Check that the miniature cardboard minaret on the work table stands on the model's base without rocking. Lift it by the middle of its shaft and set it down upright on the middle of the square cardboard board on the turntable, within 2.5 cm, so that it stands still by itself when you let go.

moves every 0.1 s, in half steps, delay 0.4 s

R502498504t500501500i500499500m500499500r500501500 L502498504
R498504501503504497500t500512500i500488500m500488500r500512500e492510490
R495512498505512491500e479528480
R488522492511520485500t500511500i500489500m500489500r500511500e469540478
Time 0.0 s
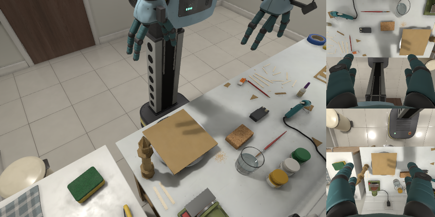C550 R493577375500600500582500557111t519434631i519566631m481566631r481434631e437517427 L579576389500600500418500442112t519566631i519434631m481434631r481566631e610538457

R484530487515528479500t500511499i500490499m500490499r500510499 L499500503
R483536485518532475500t500501500i500499500m500499500r500501500
R483538485520536475500t500509501i500486501m500486501r500514501
R481540486522536474500t500504500i500496500m500496500r500504500
R481540484522538474500t500503499
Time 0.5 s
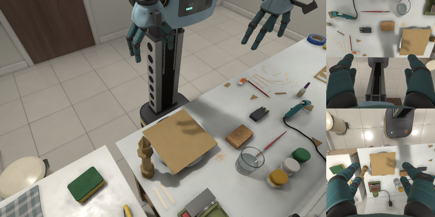C550 R492579374506600504586493551090t519447631i519553632m481553632r481447632e434521425 L579576389500600500418500442112t519566631i519434631m481434631r481566631e610538457

R481540484521536472500t500502499i500496499m500496499r500504499
R481540484519536473500t500515499i500477498m500477498r500523498
R481540484519536473500t500500501i500500499m500500499r500500499
R481540486520536475500t500496500
R481540486520536475500
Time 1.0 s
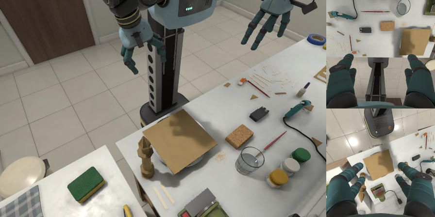C550 R489588370528595515592469525074t519455631i519545632m481545632r481455632e429528424 L579576389500600500418500442112t519566631i519434631m481434631r481566631e610538457

R481540486520538475500i500506500m500506500r500494500
R481540486520538475500
R481542486519538473500
R482542483519536473500
R482542483519536473500
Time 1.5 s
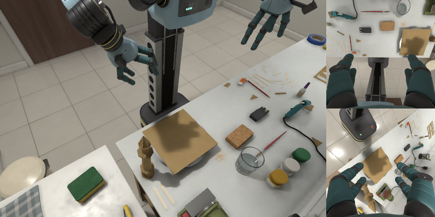C550 R485596367550585519586450495071t519455631i519543631m481543631r481457631e425533424 L579576389500600500418500442112t519566631i519434631m481434631r481566631e610538457

R482540483522536474500
R483540485522536474500
R481540486522536474500
R483540485519538473500
R483542485519538473500
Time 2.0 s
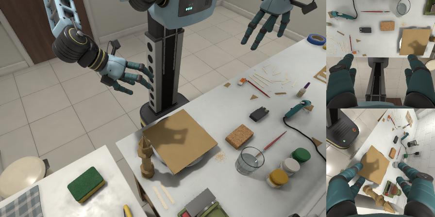C550 R482605363570570514570437465074t519455631i519545631m481545631r481455631e423538424 L579576389500600500418500442112t519566631i519434631m481434631r481566631e610538457

R483542485520536475500
R485540485520536475500
R485540485522536474500
R485540485521538472500
R484540483519538473500
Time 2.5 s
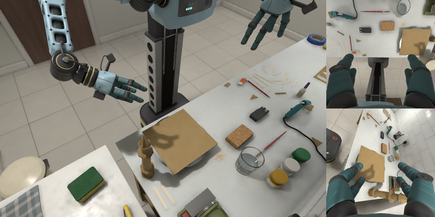C550 R479613359585553503544433440074t519455631i519545631m481545631r481455631e421544422 L579576389500600500418500442112t519566631i519434631m481434631r481566631e610538457

R485542485520538475500
R487542484520536475500
R489540483522536474500
R489540483521536472500
R491540482521538472500
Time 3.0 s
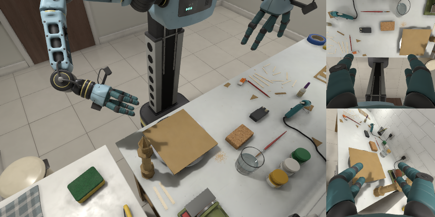C550 R475621354592536486512438422074t519455631i519545631m481545631r481455631e420550420 L579576389500600500418500442112t519566631i519434631m481434631r481566631e610538457

R491540482520538475500
R492538481520538475500
R492538481520536475500
R494538479522536474500
R495538478521538472500
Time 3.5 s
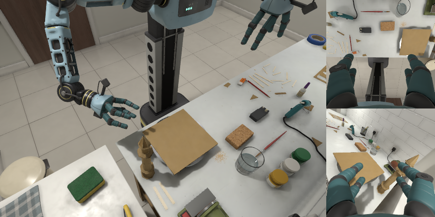C550 R473630349592521467480452414074t519455631i519545631m481545631r481455631e420557416 L579576389500600500418500442112t519566631i519434631m481434631r481566631e610538457

R499538477521538472500
R503536475520538475500
R506534474520536475500
R509530475521534476500
R512522478517530478500
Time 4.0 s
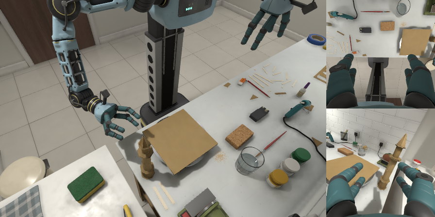C550 R471638344583510446450473418074t519455631i519545631m481545631r481455631e422564411 L579576389500600500418500442112t519566631i519434631m481434631r481566631e610538457

R513516484515524483500
R511510489510518487500
R508504494506512493500
hold
R502498499
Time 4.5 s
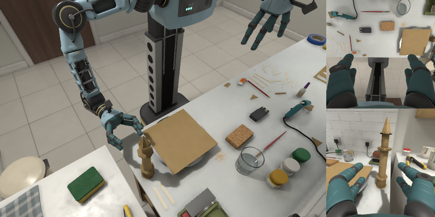C550 R473644338569506428428494430074t519455631i519545631m481545631r481455631e426570405 L579576389500600500418500442112t519566631i519434631m481434631r481566631e610538457

hold
hold
hold
hold
hold
R502496504
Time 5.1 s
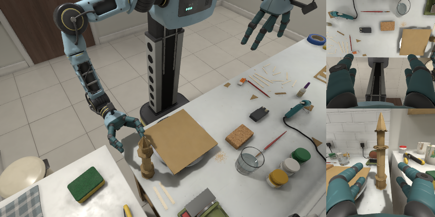C550 R474646336565506424424500435074t519455631i519545631m481545631r481455631e427571404 L579576389500600500418500442112t519566631i519434631m481434631r481566631e610538457

R502496506
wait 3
R515502483499500498500t500505500i500495500m500495500r500505500
R531506464
R546508444t500505500i500495500m500495500r500505500
R553508435t500505500i500495500m500495500r500505500
R552504438t500505500i500495500m500495500r500505500
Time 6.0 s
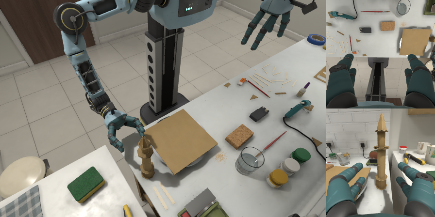C550 R474645337565506424424500435074t519455631i519545631m481545631r481455631e427571404 L579576389500600500418500442112t519566631i519434631m481434631r481566631e610538457

R545502447500502500500t500505500i500495500m500495500r500505500
R534500462t500505500i500495500m500495500r500505500
R524498475t500505500i500495500m500495500r500505500
R514498488t500505500i500495500m500495500r500505500
R507498495t500505500i500495500m500495500r500505500
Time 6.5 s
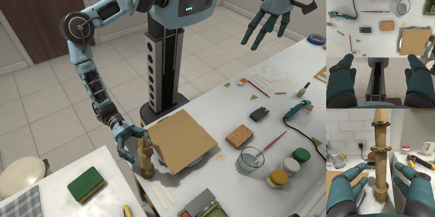C550 R483647325565505424424500435058t519463631i519538631m481538631r481463631e432576398 L579576388500600500418500442112t519566631i519434631m481434631r481566631e610538457

Rt500505500i500495500m500495500r500505500
Rt500505500i500495500m500495500r500505500
Rt500505500i500495500m500495500r500505500
Rt500505500i500495500m500495500r500505500
Rt500505500i500495500m500495500r500505500
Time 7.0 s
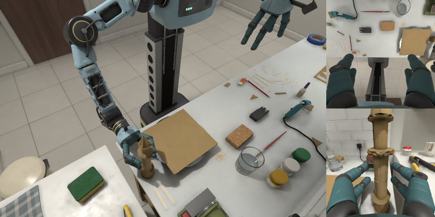C550 R488647320564505424424500436044t519470631i519531631m481531631r481469631e435578396 L579576389500600500418500442112t519566631i519434631m481434631r481566631e610538457

Rt500505500i500495500m500495500r500505500
Rt500505500i500495500m500495500r500505500
Rt500502500i500495500m500499500r500505500
Ri500499500m500498500r500501500
Rt500503499i500496499m500495499r500503499
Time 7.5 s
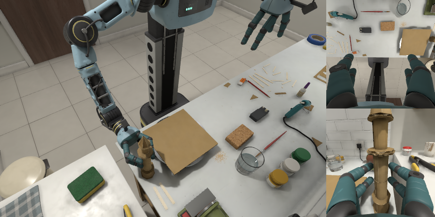C550 R488648320564505424424500436029t519478631i519524631m481524631r481476631e435578396 L579576389500600500418500442112t519566631i519434631m481434631r481566631e610538457

R502490504
R502476504
R502454504r500503499
R502434506
R509416511500498500500
R520406522500496500500
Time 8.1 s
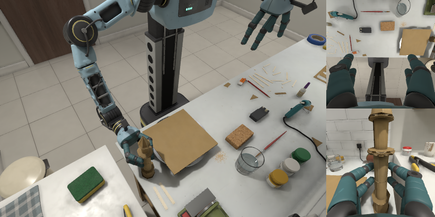C550 R488647320564505424424500436025t519480631i519522631m481522631r481479631e435578396 L579576389500600500418500442112t519566631i519434631m481434631r481566631e610538457

R537408539500492500500
R553424556499490498500e469470545
R567446570499488498500e477484533
R576470579497486499500e486494519
R582488583498486501500e500500504
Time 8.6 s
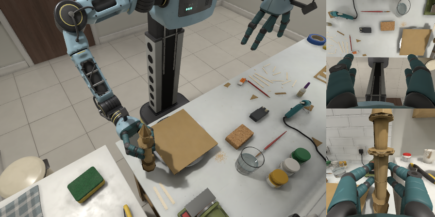C550 R489632322565506424424500435025t519481631i519522631m481522631r481479631e428570402 L579576389500600500418500442112t519566631i519434631m481434631r481566631e610538457

R582502583500486500500e507506491
R578512580500486500500e515514483
R570520575499488498500
R560524562499488498500
R546528550
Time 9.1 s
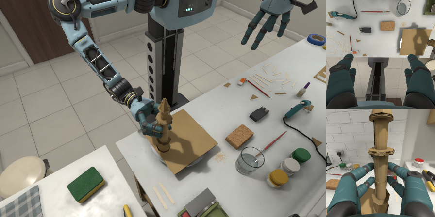C550 R504624337571505429429500429024t519481631i519521631m481522631r481479631e423566409 L579576389500600500418500442112t519566631i519434631m481434631r481566631e610539457

R531526535500494500500
R520524522
R510518513
R506510508500498500500
R502504506
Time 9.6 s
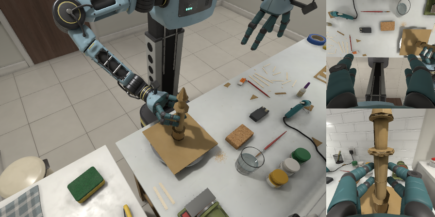C550 R517629350576505435435501424024t519481631i519521631m481522631r481479631e426569404 L579576389500600500418500442112t519566631i519434631m481434631r481566631e610538457

hold
hold
hold
R502506504499500503500
R503516503
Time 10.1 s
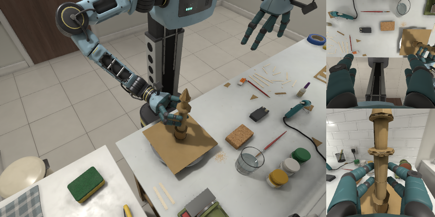C550 R519632352577505436436501423024t519481631i519521631m481522631r481479631e428571402 L579576389500600500418500442112t519566631i519434631m481434631r481566631e610538457

R503520503499500503500
R503518503
R502512504
R499508503
hold
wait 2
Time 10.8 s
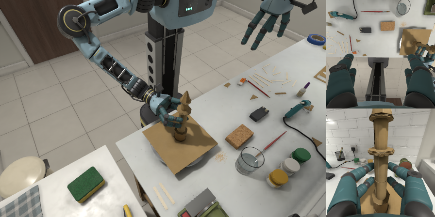C550 R519635352577505436436500423024t519481631i519521631m481522631r481479631e430573400 L579576389500600500418500442112t519566631i519434631m481434631r481566631e610538457

Rt500501500i500498500m500498500r500501500
Rt499500500i500501500m500500499r500501500
Rt500498500i500502500m500502500r500498500
Rt500496500i500505500m500504500r500496500
Rt500489500i500510500m500511500r500489500
R502498504t500480500i500518500m500518500r500481500
Rr500484500
hold
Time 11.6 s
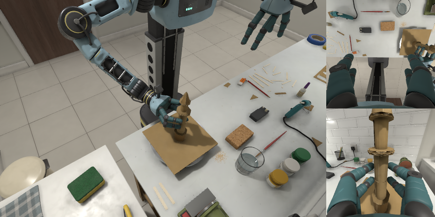C550 R519636352577505436436500423027t518479631i519523631m481523631r481478631e430573399 L579576389500600500418500442112t519566631i519434631m481434631r481566631e610538457

hold
hold
R494498507
R485498515
R470498527
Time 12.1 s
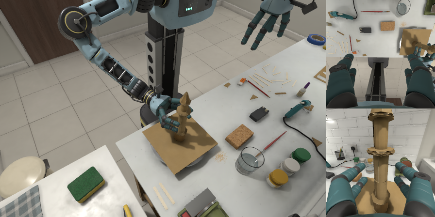C550 R519636352577505436436500423065t518459631i519540631m481541631r481460631e430573399 L579576389500600500418500442112t519566631i519434631m481434631r481566631e610538457

R454496540
R441490552
R433484562
R429474564
R429462564e460446572
R437454556
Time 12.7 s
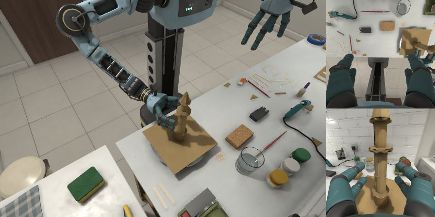C550 R515636355577505436436499423066t518459631i519541631m481541631r481459631e428572402 L579576389500600500418500442112t519566631i519434631m481434631r481566631e610538457

R450454546
R468464533
hold
R494490507
hold
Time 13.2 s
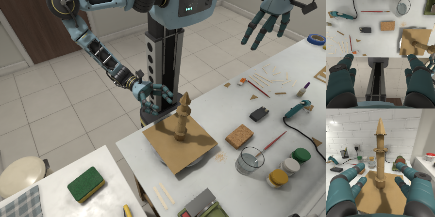C550 R500630367576506436436499423066t518459631i519541631m481541631r481459631e420562415 L579576389500600500418500442112t519566631i519434631m481434631r481566631e610538457

hold
hold
hold
hold
hold
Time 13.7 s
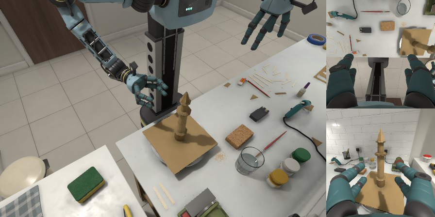C550 R496626371577506436436500423066t518459631i519541631m481541631r481459631e418557421 L579576389500600500418500442112t519566631i519434631m481434631r481566631e610538457

hold
hold
hold
hold
hold
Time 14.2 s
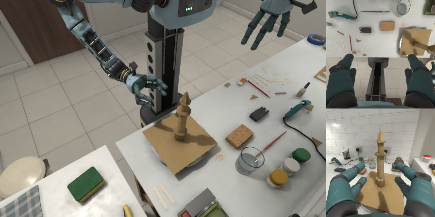C550 R496626371577505436436500423066t518459631i519541631m481541631r481459631e418557421 L579576389500600500418500442112t519566631i519434631m481434631r481566631e610538457

hold
hold
hold
hold
hold
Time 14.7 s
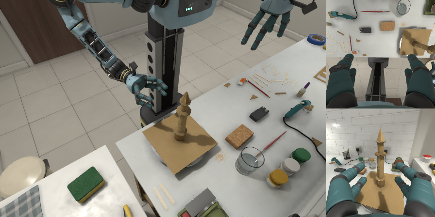C550 R496626371577505436436500423066t518459631i519541631m481541631r481459631e418557421 L579576389500600500418500442112t519566631i519434631m481434631r481566631e610538457

done
